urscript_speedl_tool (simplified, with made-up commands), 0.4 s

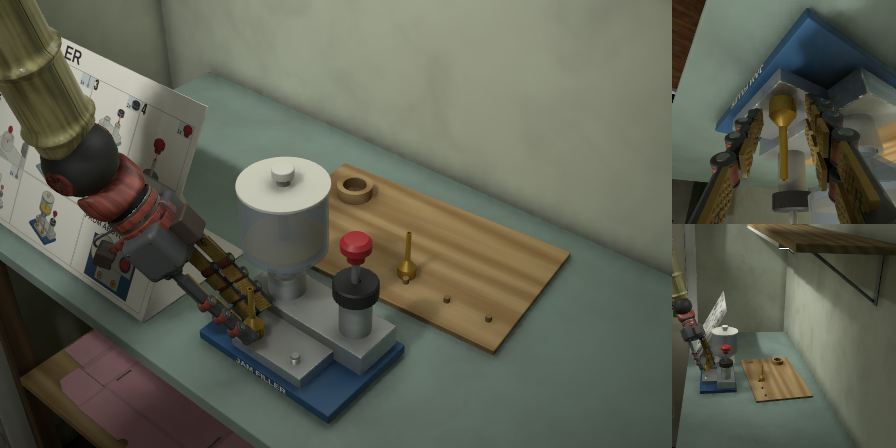R -113 740 766, 60 80 -4, 7 0 100, 41. Camera 810, 0 62 79, 100 0 0

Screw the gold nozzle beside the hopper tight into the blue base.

speedl(in_tool([-0.002, 0.000, 0.008, -0.11, 0.01, -0.13]), a=5)
rq_move(175)
